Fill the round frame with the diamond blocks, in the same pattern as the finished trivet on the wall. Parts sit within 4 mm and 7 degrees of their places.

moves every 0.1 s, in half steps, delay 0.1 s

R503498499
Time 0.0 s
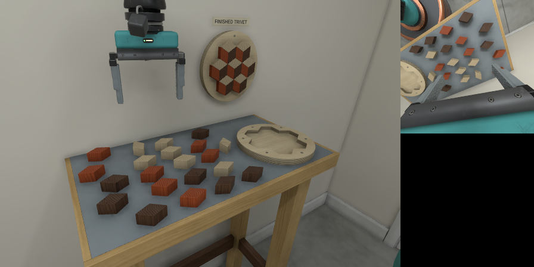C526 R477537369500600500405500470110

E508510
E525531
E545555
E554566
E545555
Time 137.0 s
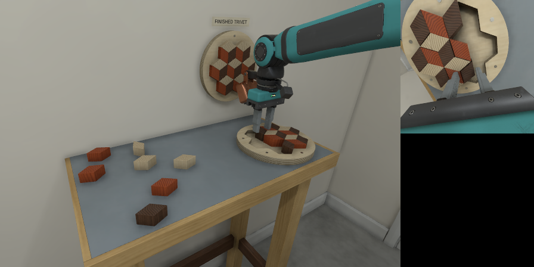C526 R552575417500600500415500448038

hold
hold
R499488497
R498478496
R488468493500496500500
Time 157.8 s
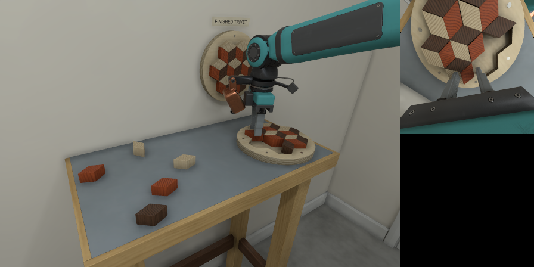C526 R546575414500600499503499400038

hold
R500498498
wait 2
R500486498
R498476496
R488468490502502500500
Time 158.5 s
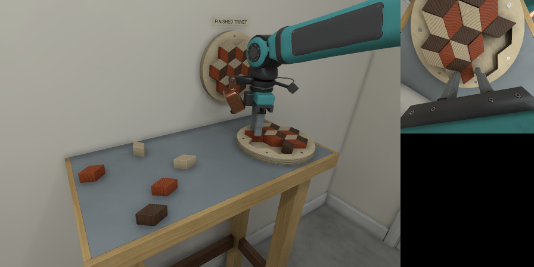C526 R546575414500600499503499400038

R473466479502504500507
R445474462500506500500
R419482444500508500500
R395490428500512500500
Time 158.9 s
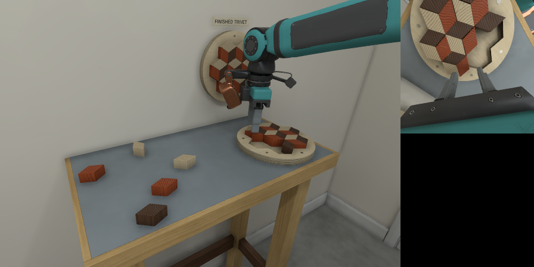C526 R542571410500600500501500400045

R378496417500514500500
R369498411500514502500
R365498408500514502500
R366498408500514502500
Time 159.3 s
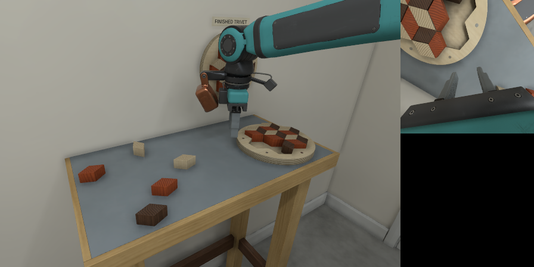C526 R524570399501600500495500400045

R368500410498514502500
R377502416498514502500
R390506425498512502500
R412508438498510502500
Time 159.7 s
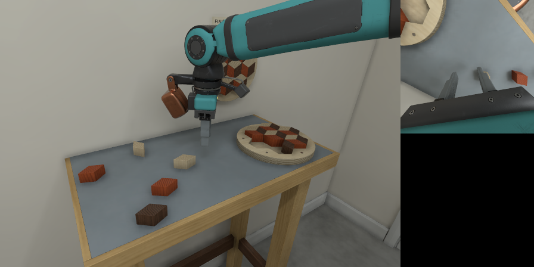C526 R503570385501600500487500401045

R435510452
R459508468500506502500
R477506481
R488502490
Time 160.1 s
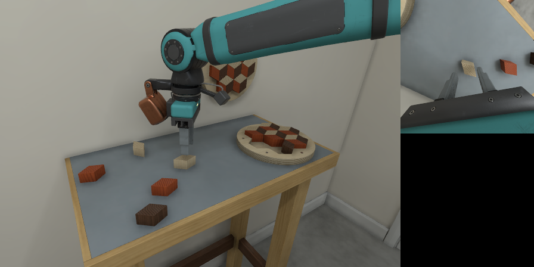C526 R495572379500600500484500401045

hold
hold
hold
hold
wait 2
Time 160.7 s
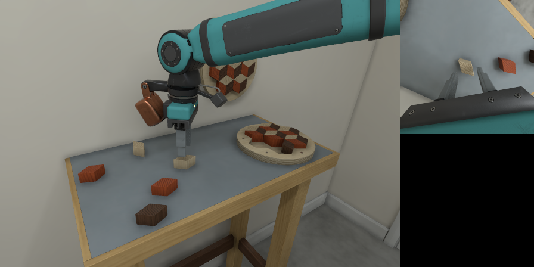C526 R493572378500600500483500401045

R504498499
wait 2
R504508501
R504520501
R504532501
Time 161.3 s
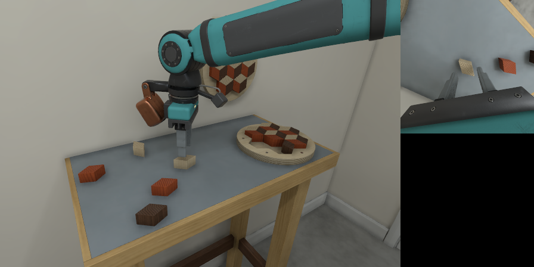C526 R494573379500600500483500401045

R504536499
R504530499
R502520500
R502510500
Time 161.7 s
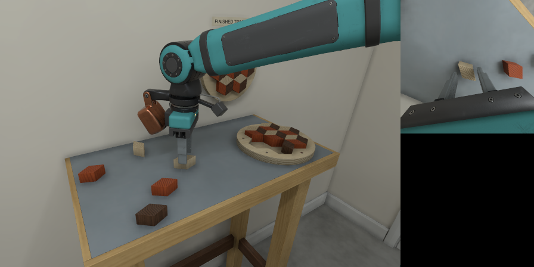C526 R494578379500600500483500401045

hold
hold
R502498498500500500478
hold
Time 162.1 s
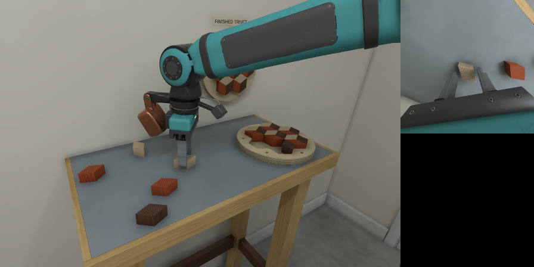C526 R494579379500600500483500401045

hold
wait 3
R504484499
R504468499
R508444501
